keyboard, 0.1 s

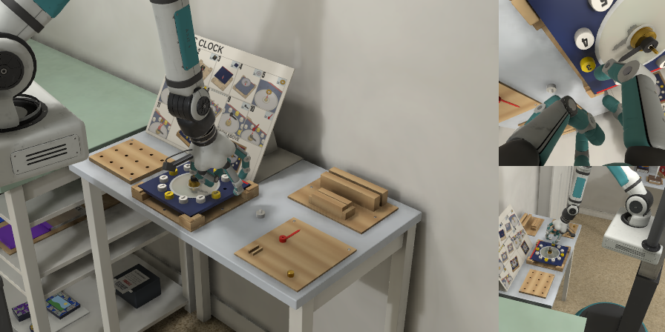R -66 847 1417, 26 92 29, 52 -38 76, 55, tips 0 28 100, 37 -12 146, 23 31 147, -23 32 146, -37 -12 146. Base. Camera 923, -1 49 87, 100 1 0

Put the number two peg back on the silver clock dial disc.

> d9 f1 s6 i5 q1 l2
